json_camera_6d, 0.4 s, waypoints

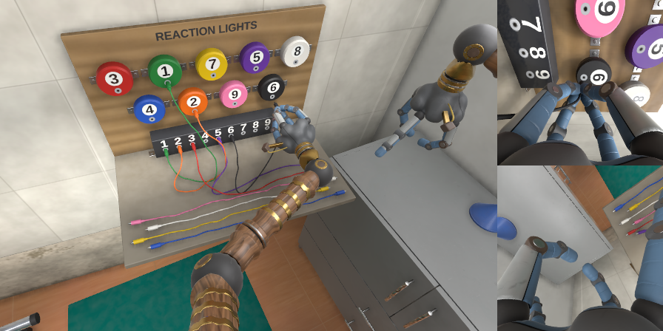R 470 -74 854, -4 64 77, -49 -68 55, 19, tips 0 -20 163, 146 0 158, 0 20 163, -146 0 158. L 108 -183 1036, -33 -72 61, -64 -30 -70, 2, tips 0 11 179, 10 0 179, 0 -10 179, -11 0 179. Base. Camera 821, 4 -64 -77
{"right": {"position": [0.470, -0.074, 0.854], "rotation": [-0.872, 0.352, -0.340, -0.488, -0.681, 0.546], "gripper": 0.019, "thumb": [0.000, -0.020, 0.163], "index": [0.146, 0.000, 0.158], "middle": [0.000, 0.020, 0.163], "ring": [-0.146, 0.000, 0.158]}, "left": {"position": [0.108, -0.183, 1.036], "rotation": [-0.693, 0.621, 0.365, -0.642, -0.303, -0.704], "gripper": 0.002, "thumb": [0.000, 0.011, 0.179], "index": [0.010, 0.000, 0.179], "middle": [0.000, -0.010, 0.179], "ring": [-0.011, 0.000, 0.179]}, "base": [0.000, 0.000, 0.000]}

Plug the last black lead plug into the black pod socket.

{"right": {"position": [0.469, -0.073, 0.854], "rotation": [-0.872, 0.352, -0.341, -0.489, -0.681, 0.545], "gripper": 0.020, "thumb": [0.000, -0.020, 0.163], "index": [0.145, 0.000, 0.159], "middle": [0.000, 0.019, 0.162], "ring": [-0.145, 0.000, 0.159]}, "left": {"position": [0.103, -0.196, 1.044], "rotation": [-0.693, 0.620, 0.368, -0.641, -0.296, -0.708], "gripper": 0.000, "thumb": [0.000, 0.005, 0.176], "index": [0.001, 0.000, 0.174], "middle": [0.000, -0.001, 0.174], "ring": [-0.002, 0.000, 0.174]}, "base": [0.000, 0.000, 0.000]}
